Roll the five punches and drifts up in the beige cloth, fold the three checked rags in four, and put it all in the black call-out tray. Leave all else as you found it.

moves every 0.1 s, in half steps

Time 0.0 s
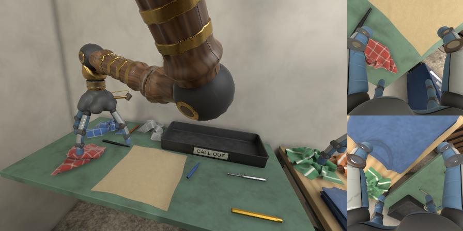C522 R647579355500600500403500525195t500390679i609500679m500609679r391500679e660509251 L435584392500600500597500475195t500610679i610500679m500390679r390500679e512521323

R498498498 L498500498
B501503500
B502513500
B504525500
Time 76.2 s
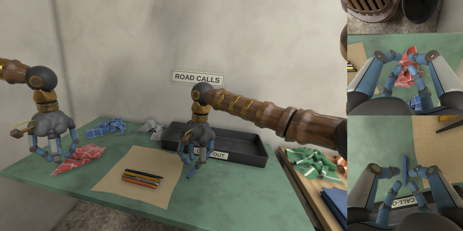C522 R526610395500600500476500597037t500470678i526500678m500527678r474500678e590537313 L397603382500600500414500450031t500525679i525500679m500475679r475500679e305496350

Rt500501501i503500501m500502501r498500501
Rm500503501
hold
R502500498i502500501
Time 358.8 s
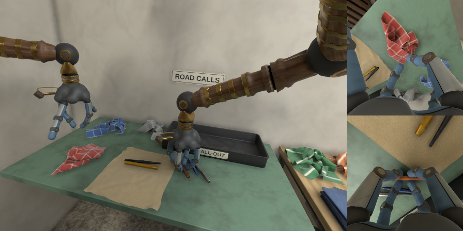C522 R514620401500600500539500592022t500479679i522500679m500521679r479500679e590500350 L400585415500600500400500508018t500519679i646500658m500481679r357500660e312500360

R502504498t500504498i494500497m500493497r507500497
R502504498t500508495i488500493m501487492r513500492
Rt500512493i484501490m501482490r518500490
Ri486502492m502485491r515498491
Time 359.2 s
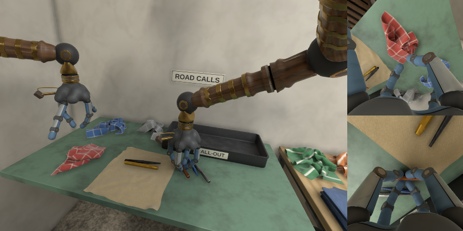C522 R514620401500600500539500592015t500481677i515497675m497515676r485503676e590500349 L400585415500600500400500508018t500519679i646500658m500481679r357500660e312500360

Ri490504494m504488493r510495494
Rt500506497i496505498m504494497r504494498
Rt500502499i502505501m505500500r499493501
hold
Ri501506501
hold
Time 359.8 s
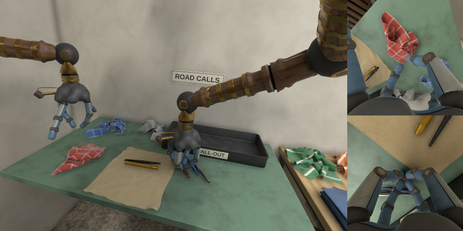C522 R514620401500600500539500592014t500482677i517499676m498516676r485502676e590500349 L400585415500600500400500508018t500519679i646500658m500481679r357500660e312500360

R500498498m505499500r500494500
R500496496
R500494496t500501500i498501499m502498499r502499499
R502488496t500501500i496500498m501496498r504500498
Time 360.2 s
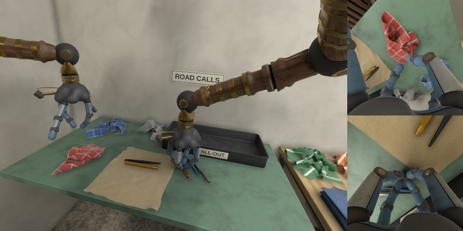C522 R514619401500600500538500592014t500483676i518500677m499517677r483500677e591500349 L400585415500600499400500508018t500519679i646500658m500481679r357500660e312500360

R502482498t500502499i494500497m501494497r505500497
R500478498i493501497m501494497r506500497
R500478496t500503498i494501497m500494497r505500497
R502476498t500503498i495500497m500495497r505500497
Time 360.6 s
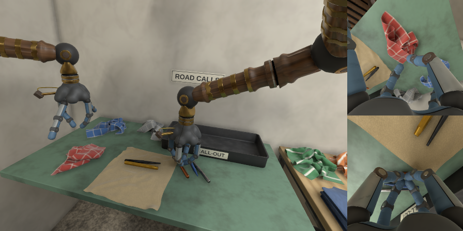C522 R514615401500600500538500592007t500485675i513500675m500512674r488500674e592498349 L400585415500600500400500508018t500519679i646500658m500481679r357500660e312500360

R502480498t500498503i503500504m500503504r496500504
R500490498t500497504r496501505
Rt500498503
Rt500502502i498501502m500498502r502500502
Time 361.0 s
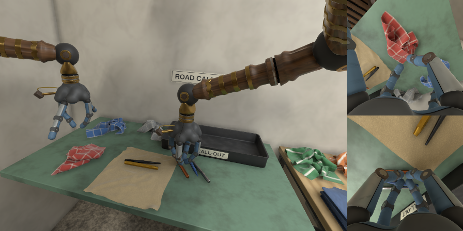C522 R514613401500600500539500592012t500483678i516500679m500515678r484500679e592496349 L400585415500600500400500508018t500519679i646500658m500481679r357500660e312500360

Rt500504500i496500500m500496500r504500500
Rt500505500i495500500m500495500r505500500
Rt500505500i494500500m500494500r506500500
Rt500505500i494500500r506500500
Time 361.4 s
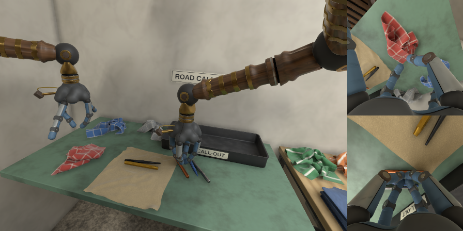C522 R514613401500600500539500592005t500487680i512500680m500512680r488500680e592496349 L400585415500600500400500508018t500519679i646500658m500481679r357500660e312500360

R502498496t500498500i502500499m500503499r497500499
R502494496500506500500t500493499i508500498m500508498r492500498
R500488498500512500500
R500482498500518500500
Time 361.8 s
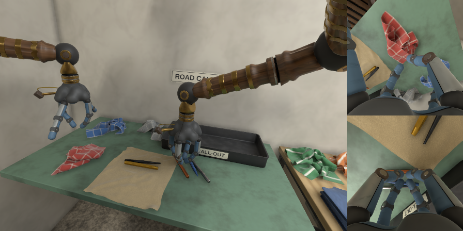C522 R514611401500600500544500590017t500481679i518500678m500518679r482500679e593497349 L400585415500600500400500508018t500519679i646500658m500481679r357500660e312500360

R500476496500524500500
R500474496500528500500
R500474496502528500500e506498494
R500474494500526500500e506496496
